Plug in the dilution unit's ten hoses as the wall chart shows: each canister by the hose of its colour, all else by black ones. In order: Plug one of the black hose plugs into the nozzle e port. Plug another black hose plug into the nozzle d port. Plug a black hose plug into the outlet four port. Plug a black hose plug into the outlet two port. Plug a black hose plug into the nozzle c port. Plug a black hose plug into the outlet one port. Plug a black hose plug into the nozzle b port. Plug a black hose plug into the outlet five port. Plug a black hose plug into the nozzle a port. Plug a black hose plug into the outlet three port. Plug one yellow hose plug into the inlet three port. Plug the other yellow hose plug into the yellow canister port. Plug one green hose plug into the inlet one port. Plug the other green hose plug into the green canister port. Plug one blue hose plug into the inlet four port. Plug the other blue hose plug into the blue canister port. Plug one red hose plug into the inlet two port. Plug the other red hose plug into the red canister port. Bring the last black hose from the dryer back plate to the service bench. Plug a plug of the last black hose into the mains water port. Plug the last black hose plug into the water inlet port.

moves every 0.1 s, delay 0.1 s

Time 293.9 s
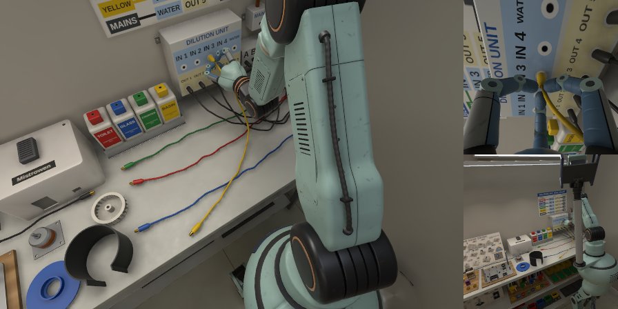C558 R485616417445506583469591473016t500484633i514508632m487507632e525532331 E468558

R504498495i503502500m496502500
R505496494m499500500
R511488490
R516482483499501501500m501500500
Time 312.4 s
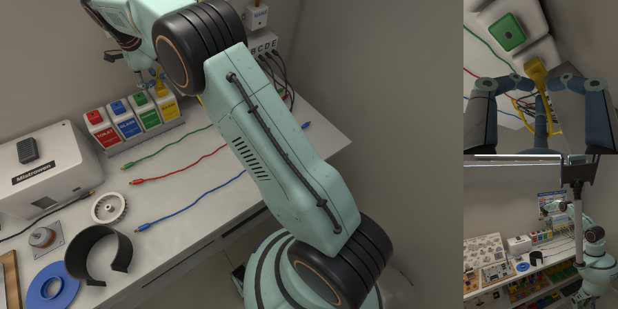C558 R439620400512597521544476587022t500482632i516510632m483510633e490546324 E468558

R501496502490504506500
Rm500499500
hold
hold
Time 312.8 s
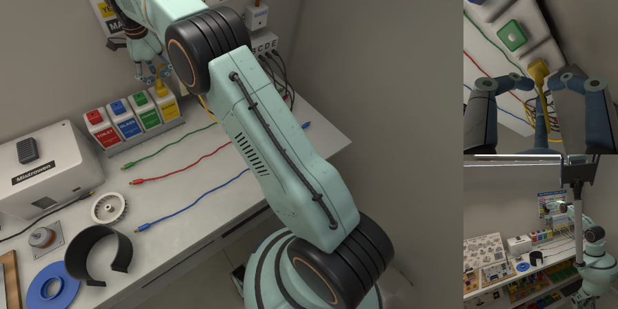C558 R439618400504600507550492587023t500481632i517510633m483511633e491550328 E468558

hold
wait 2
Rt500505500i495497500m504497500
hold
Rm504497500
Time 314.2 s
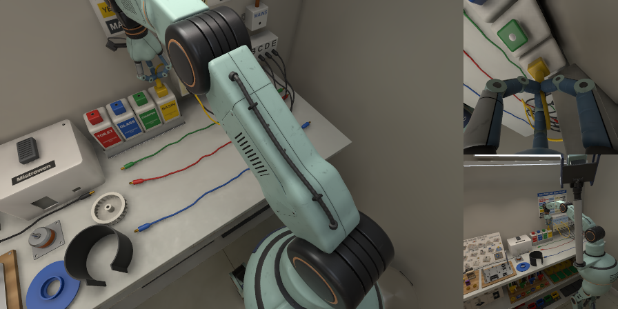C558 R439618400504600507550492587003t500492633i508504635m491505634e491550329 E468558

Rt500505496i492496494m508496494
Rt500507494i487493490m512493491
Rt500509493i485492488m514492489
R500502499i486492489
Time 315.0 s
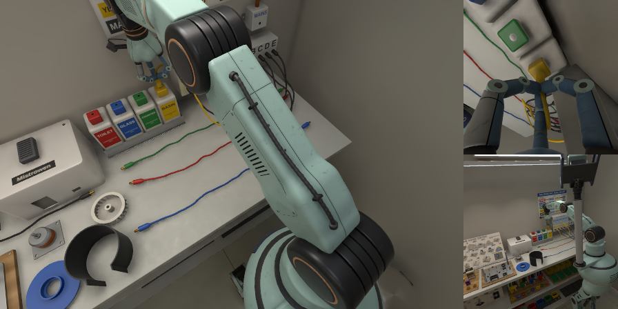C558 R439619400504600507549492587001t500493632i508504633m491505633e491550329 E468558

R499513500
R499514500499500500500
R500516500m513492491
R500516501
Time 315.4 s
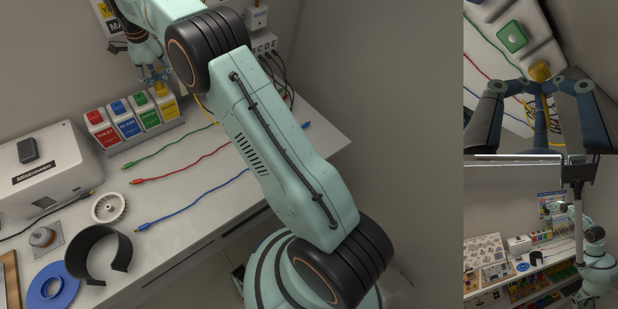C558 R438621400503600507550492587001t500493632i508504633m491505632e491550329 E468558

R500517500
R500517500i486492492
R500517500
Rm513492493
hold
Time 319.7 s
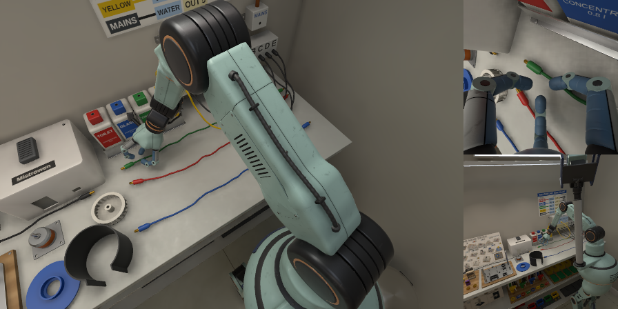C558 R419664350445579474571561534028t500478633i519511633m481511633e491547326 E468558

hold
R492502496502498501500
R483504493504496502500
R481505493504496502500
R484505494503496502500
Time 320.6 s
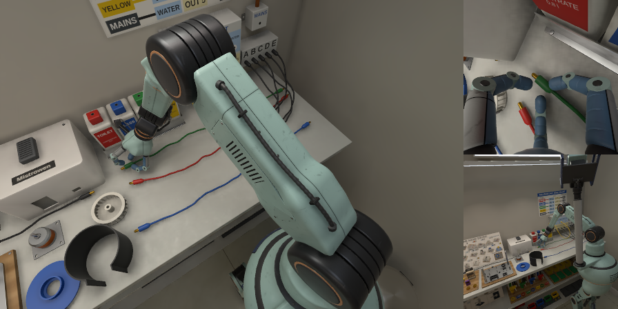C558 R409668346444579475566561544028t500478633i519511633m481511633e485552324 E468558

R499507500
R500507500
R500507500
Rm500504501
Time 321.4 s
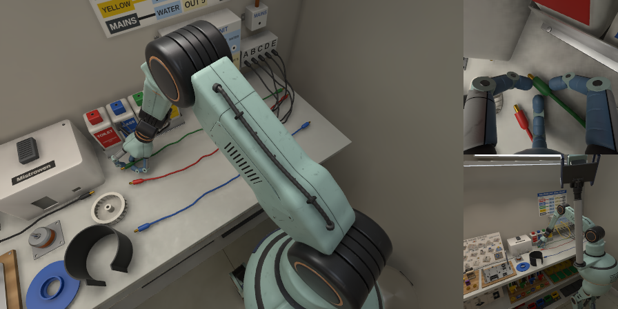C558 R409670347444579475567561543026t500478633i519511633m482506631e484553325 E468558

R498504500t500505500i496497500m504502502
Rt500504500i496497500m504502501
Rt500499500i499500499m500504501
Rt500501498i495497497m504502498
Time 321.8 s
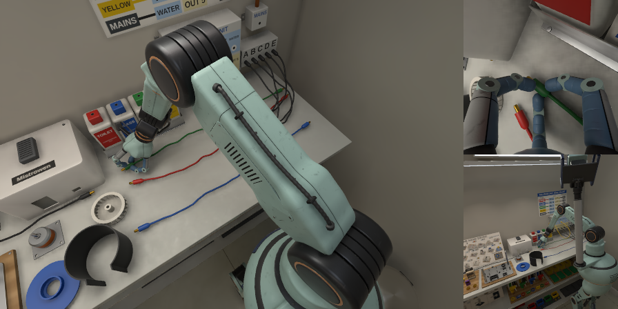C558 R409670347444579475566561543017t500483633i514508633m484505632e484553325 E468558

R498504500t500502498i495497496m505501498
Rt500503498i494497496m506501498
Rt500503499m507501498
Rt500503499i493498497
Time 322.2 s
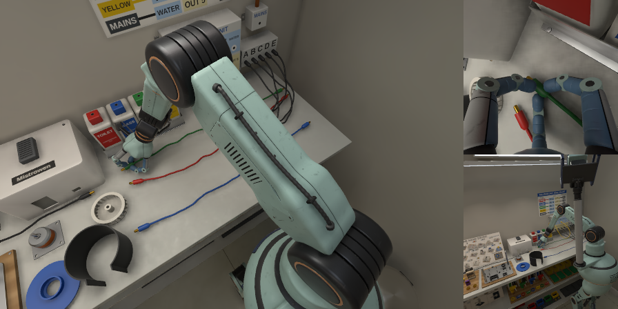C558 R409670347444579475566561543015t500484631i513506632m484504631e484553325 E468558

Rt500503499i493497496m508500497
R499501500i492497495m509500496
R499498500t500503499i491497495m510499495
R499494500i490497494m511498494
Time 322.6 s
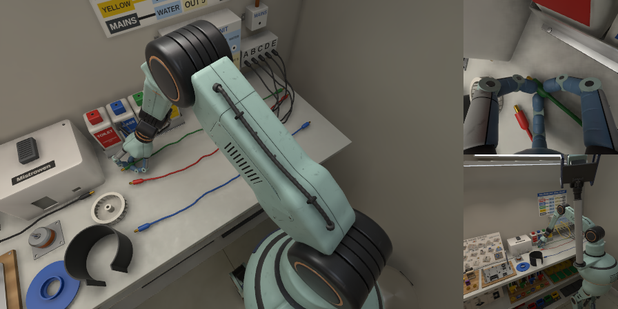C558 R409670347444579475566561543013t500486630i512506632m484505632e484553325 E468558

R499491499m512497493
R500488499
R500486500i489497493m512497492
R500483501t500501500i489498493
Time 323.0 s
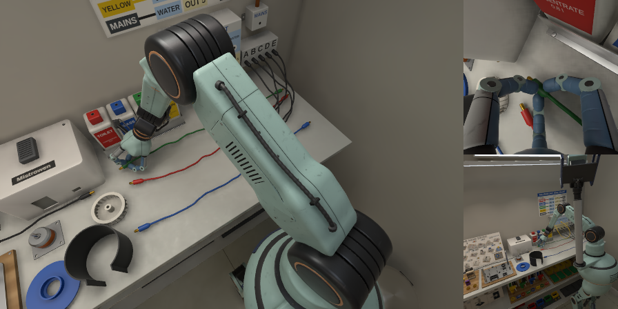C558 R409665346443579475566561544013t500487630i512505632m484505632e485550323 E468558

R500482500500499500500
R500488500
Rm513497491
R500500500i488499493
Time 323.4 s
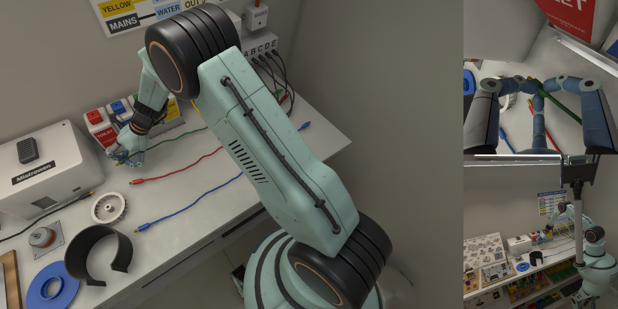C558 R409659346444579475566561544013t500488630i512506632m484505632e487546322 E468558

hold
Rt500500501
hold
Ri488499493
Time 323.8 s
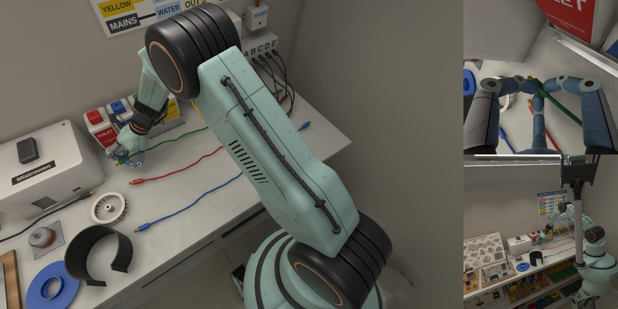C558 R409659346444579475566561544013t500487630i512506632m484505632e487546322 E468558

hold
hold
hold
Ri489499494
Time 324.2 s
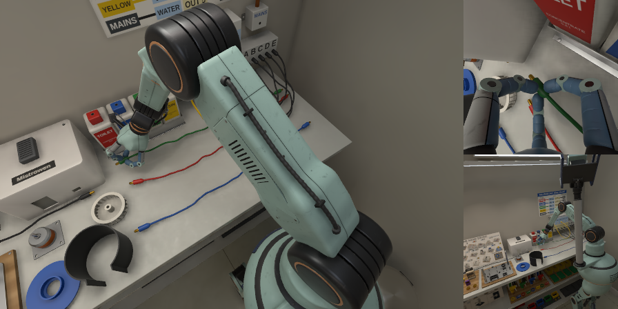C558 R409659346444579475566561544013t500487630i511507632m484504632e487546322 E468558

Ri489498494m514498491
Rt500500501
hold
Rm514499491
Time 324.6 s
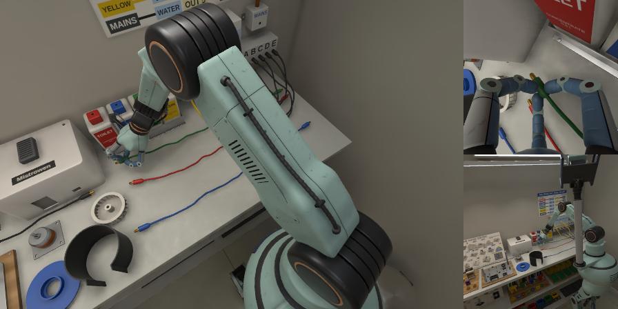C558 R409659346444579475566561544013t500487631i511509632m484504632e487546322 E468558

hold
Ri490496493
hold
R500498500m514500490
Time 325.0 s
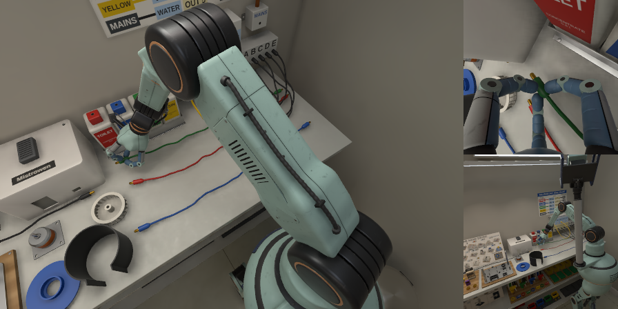C558 R409659346444579475566561544013t500487631i511509632m484504632e487546322 E468558

R501486499498501503500
R502470497497501506500
R505457495496501507500
R506448492494502508500t500500501
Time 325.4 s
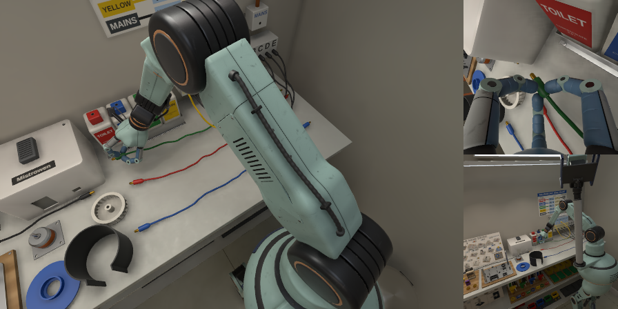C558 R410650345439574473562566541013t500487631i511509632m484504631e490542321 E468558

R507443491493502510500m514500491
R507442490493501511500
R508442489493501510500
R510443489493501510500i490495493m514501491
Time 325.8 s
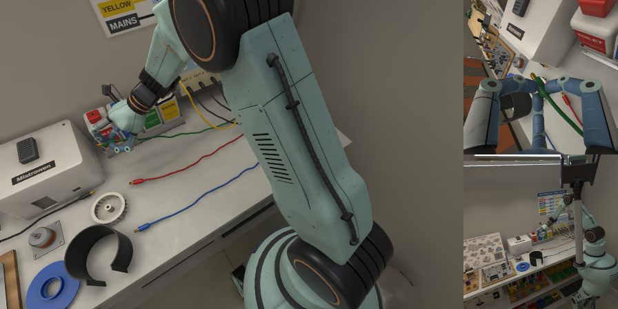C558 R412624341428562469553578533013t500487632i512509632m484504631e500529314 E468558

R511443489493501510500
R512442489493501511500
R513444489493501511500m514500491
R514443489493501510500
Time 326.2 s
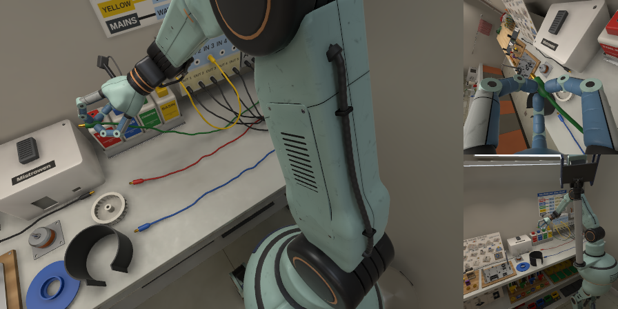C558 R417599336418546465540589523013t500487632i512508632m485505631e511518306 E468558

R515443489493502510500
R516444489494501511500
R516444489493501511500
R516444489493501510500
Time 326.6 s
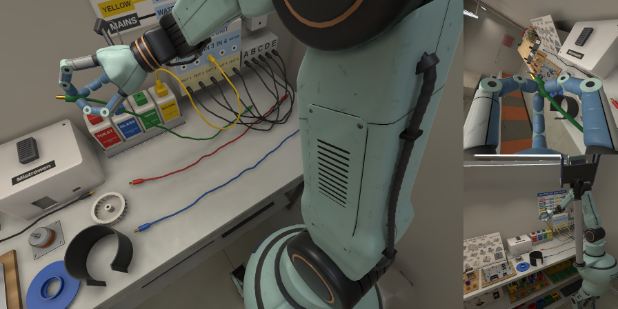C558 R424573331411529464526596514013t500487632i512508632m485505631e521509295 E468558

R516443489493501510500
R516442490493501511500m514500491
R514444491493502511500
R512443493493502511500
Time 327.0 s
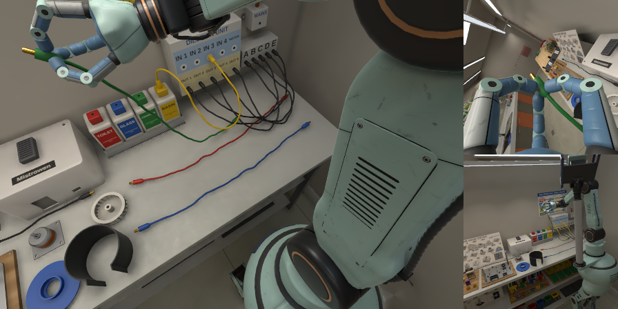C558 R431547326407512464511599503013t500487632i512508632m485505631e530505283 E468558

R511442494494501511500
R510441496494501511500
R509442498493502510500
R507443499493502510500
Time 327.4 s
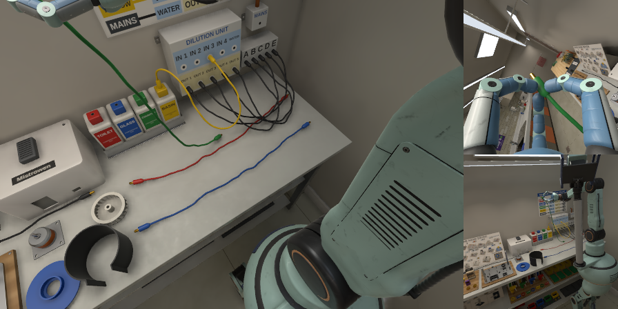C558 R437517324406491467494599492013t500487632i513508632m485505631e538502271 E468558

R506445500494501510500
R504448502495501510500
R503457502495502509500
R503467502496501507500
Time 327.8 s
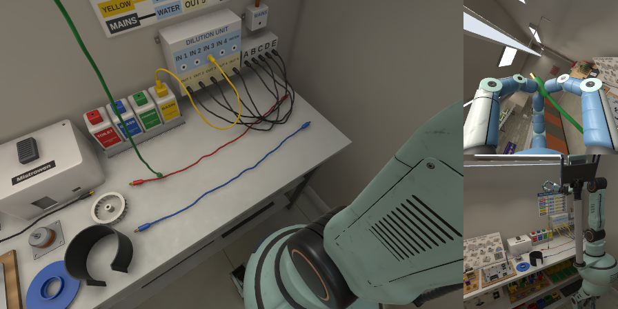C558 R439496324407477469481597485013t500487632i513508632m485505631e539502269 E468558

R508493505498501504500
R515520510i488496493
R520537513
R522546514i488497493m513500492
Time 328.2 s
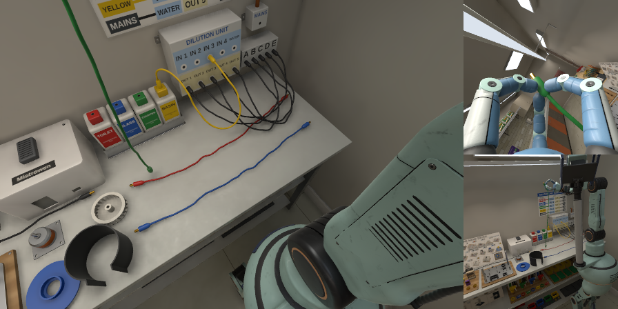C558 R444496327408472471476596483013t500486632i513508632m485505631e540502268 E468558

R522552514
R520552513
R519553513
R519554512500500499500
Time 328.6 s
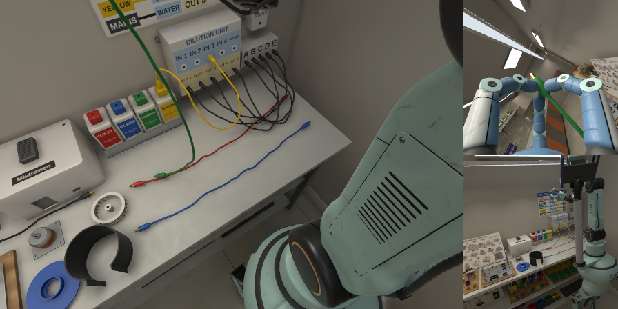C558 R453519333408472472476595483014t500486632i513508632m485505631e537502274 E468558

R517546510498503495500
R514538508496507489500
R512531505495511485500
R511528506495513483500
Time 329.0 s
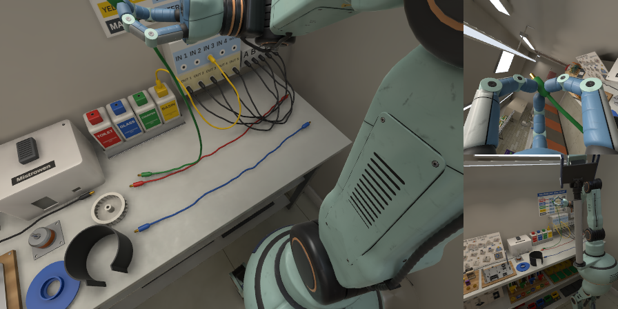C558 R460538338404480480484597480014t500486632i513508633m485506631e536503279 E468558

R511526509495514481500
R511526512496515481500
R512526516496516481500i487498493m513499492
R511526518496516482500
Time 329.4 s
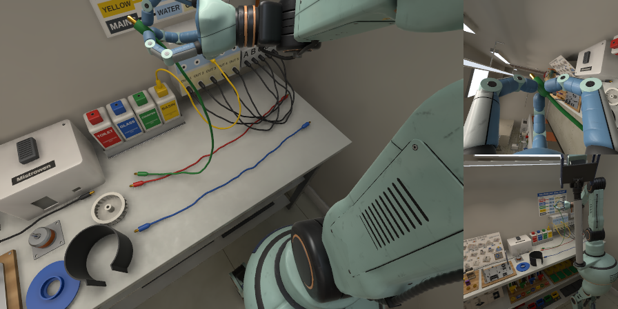C558 R466552344401510506508596473014t500486632i513508633m485506631e538502267 E468558

R511525522497516482500t500499500
R511524526498516482500
R512524530498517482500
R511523530498516484500
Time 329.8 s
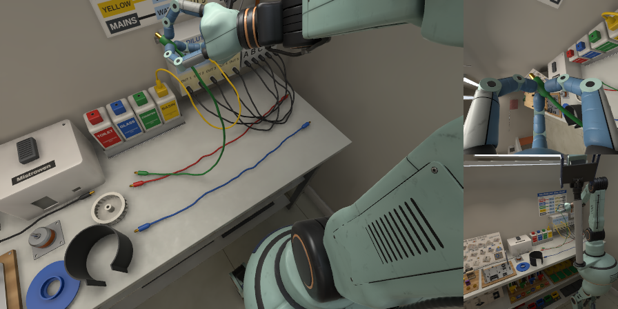C558 R470562354409532525523591466014t500486632i513508633m485506631e539502263 E468558

R507515520499511489500
Rt500501500
hold
hold
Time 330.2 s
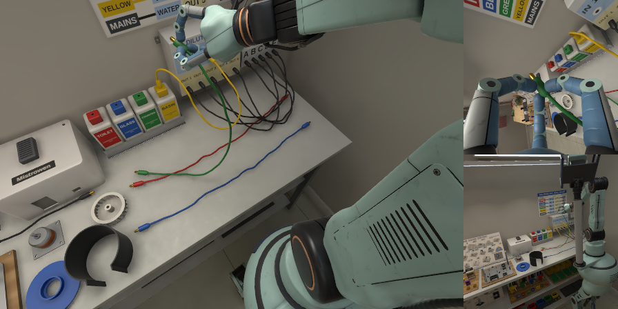C558 R473568361417544536529587461014t500486632i513508633m485506631e539502263 E468558

R500500500
hold
hold
hold
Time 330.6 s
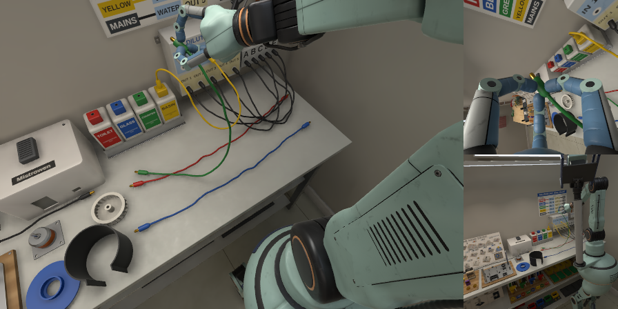C558 R473568361418544536530587461014t500486632i512508633m485506631e539502262 E468558

R505513514499508492500m513499491
R510527529498515485500
R508534534499517483500
R504538534500517483500
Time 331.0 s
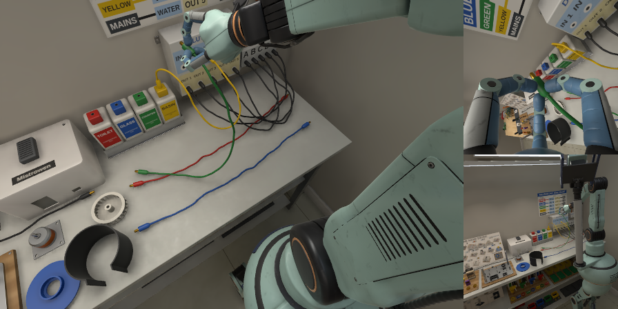C558 R476576370430555546536582455014t500486632i512508633m485506631e539502265 E468558

R499542533502516482500
R494546531503515482500
R488547530506514484500
R485546529509513485500
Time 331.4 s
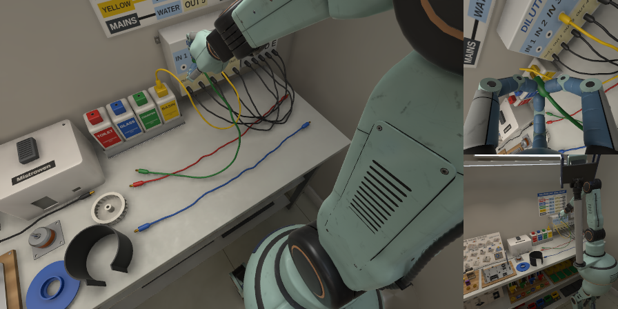C558 R476595385458568561544573448014t500486632i512508633m485506631e534503279 E468558

R485542527510511486500
R485534525510509489500
R486526521510507492500
R488520517509504495500
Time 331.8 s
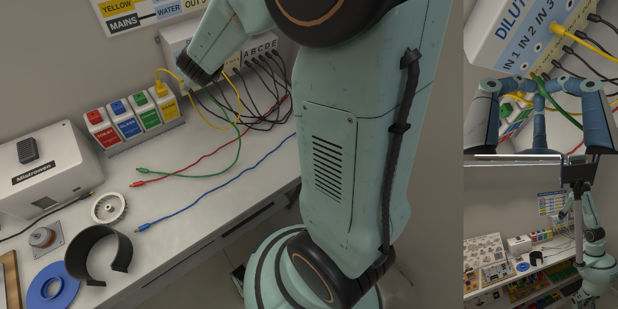C558 R470612397481564574550571451014t500486632i512508633m485506631e520511297 E468558

R490514513505502498500
R492509510502501500500t500506496i489492493m511497495
R495504506501500500500
R498501502
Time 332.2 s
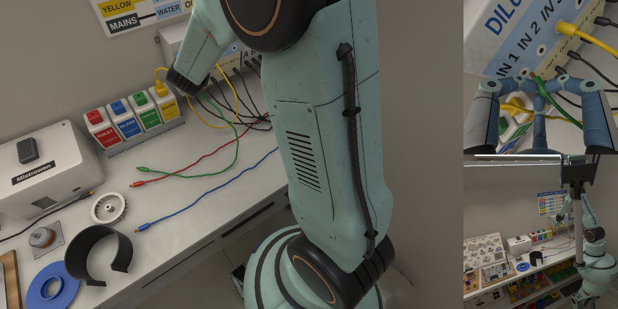C558 R466617402485560579551573454013t500488631i513507633m485505632e513517305 E468558

Ri488494492m512496493
Rt500503499i487495492
hold
hold
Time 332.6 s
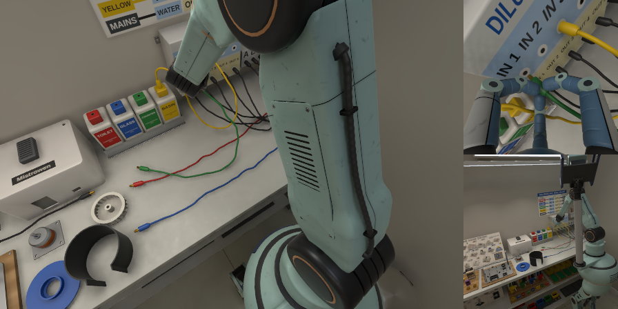C558 R466617402485559579551573455010t500490629i513504634m486506633e512517306 E468558

Rt500503499
hold
hold
hold
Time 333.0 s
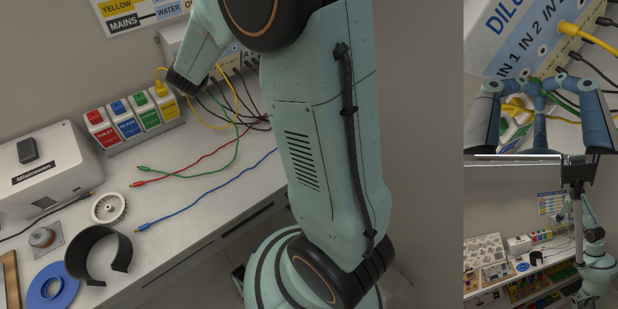C558 R466617402485559579551573455010t500490629i513504634m486507633e512517306 E468558

hold
hold
R499500500501503501500
R498499501502505502500
R498499500502504501500
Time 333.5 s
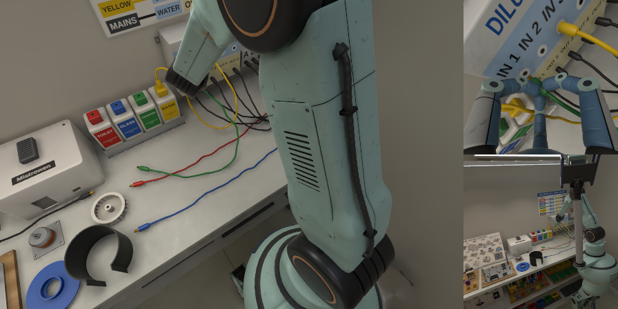C558 R466617402486559580550574454010t500490629i513504634m486507633e512517306 E468558

R499500500
hold
hold
hold
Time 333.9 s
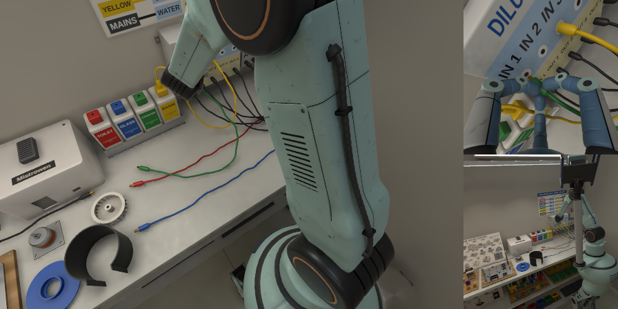C558 R465617403488557581547575454010t500490629i513504634m486507633e511518306 E468558

hold
R499500501
R498500503
R497501504500501501500
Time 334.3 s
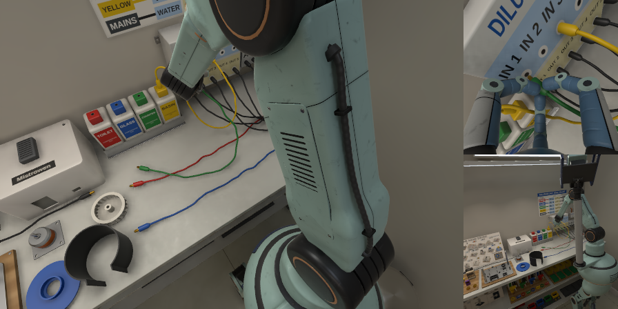C558 R465617403488557581547575454010t500490629i513504634m486507633e510518306 E468558

R497500505
R497499505503499502500
R498499504505498503500
R498499502504498502500
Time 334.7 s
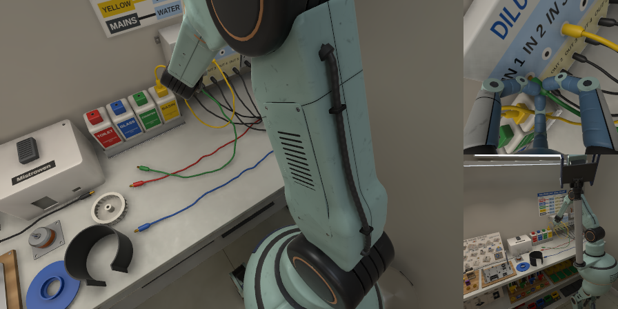C558 R464617405487555583546577456010t500491629i513504634m486507633e510519307 E468558

Rm512494492
hold
hold
hold
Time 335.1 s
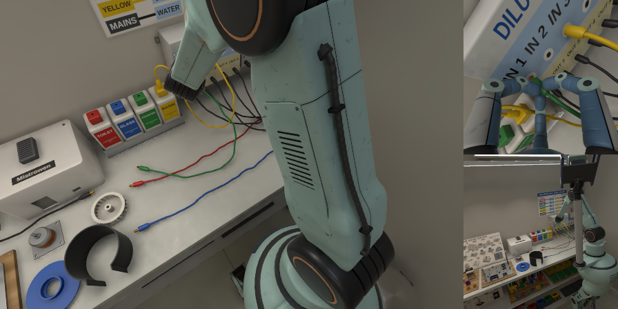C558 R463617405485553584545579459010t500491629i513504634m486507633e509519308 E468558

hold
R499500501500496500500t500503499i485495490m513493492
R499500502500492499500
R499500502499491498500m513493491
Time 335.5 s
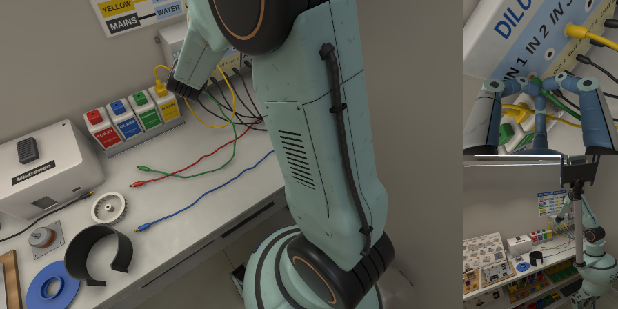C558 R463617405482553583547579460010t500491629i513504634m486507633e510519308 E468558

R498500502500491499500m513493491
R497499503501494500500t500502500i486495491m512494492
R497499504502497501500t500501500i487496491
R496499504i487496492m511495493
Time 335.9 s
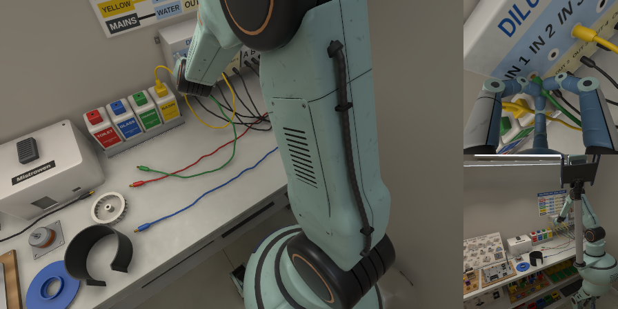C558 R463616405474553581552578466009t500492629i513504634m486507634e512518308 E468558

R496500505i488496492
R496500504t500500501i488497493m510495494
R497499505
Rm510496494
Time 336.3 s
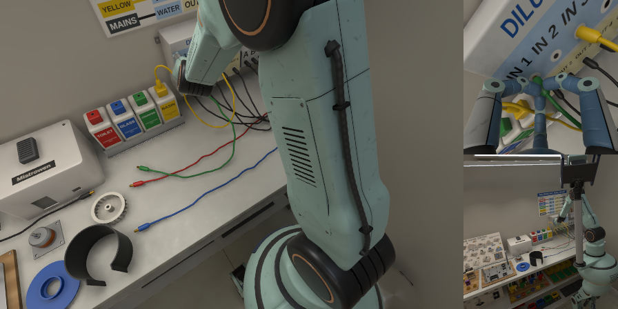C558 R462617406473552581552579467009t500492629i513505634m486507634e512519309 E468558

Ri489496494
Ri489497494m509496495
Rt500499501
R497500503i490497494
Rt500497501i493499495m506498496
Rt500493502i499502497m501501498
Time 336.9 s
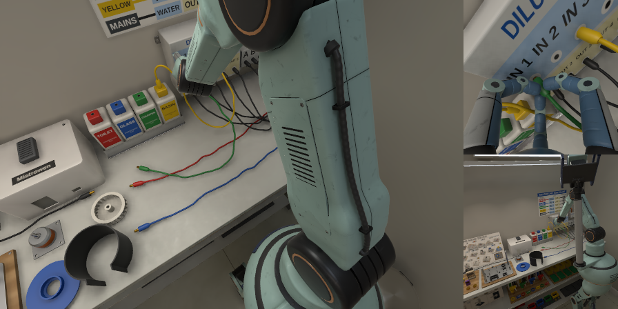C558 R462616407473552581552579467010t500491630i513505634m486507634e512519309 E468558

Rt500490502i503505498m498503499
Rt500492502i503504499m497502500
Ri503504500m497502500
Ri502503500m497501500
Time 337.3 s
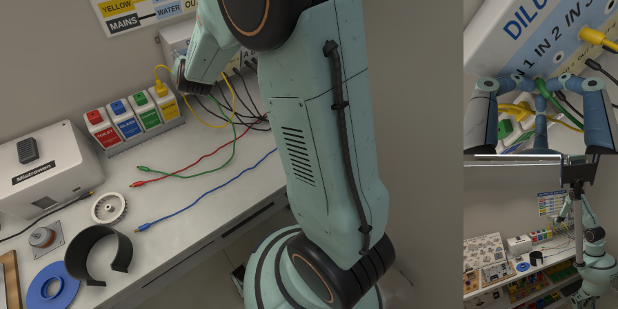C558 R462616407473552581552579467019t500483632i516508632m485509632e512519309 E468558

Rt500497501i501501500
R501500501501500500500
R503501499506497503500i500499500
R504502496511495506500t500497501
